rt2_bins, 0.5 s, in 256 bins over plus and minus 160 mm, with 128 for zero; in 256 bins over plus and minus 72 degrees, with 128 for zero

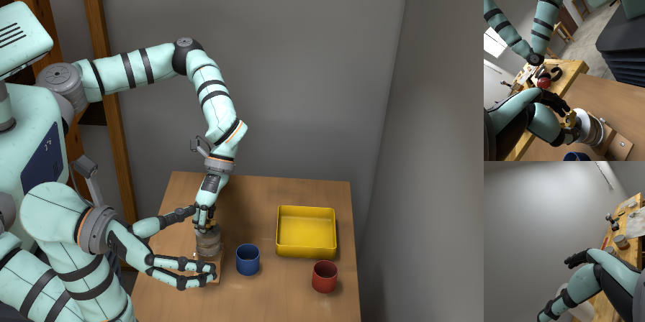R 475 -348 462, 92 38 -7, 37 -92 -13, 81, tips 13 -10 103, 18 89 104, 3 90 105. L 421 21 140, 0 0 -100, 26 97 0, 30, tips 13 -19 104, 20 -62 105, 5 -62 105. Base. Camera 578 -835 965, -7 79 -61, 100 9 -1

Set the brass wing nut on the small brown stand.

0 128 128 128 128 128 128 0 128 128 128 128 128 128 128 128 128 128 128 127 128 128 127 180 128 125 128 128 130 127 128 130 127 128 128 128
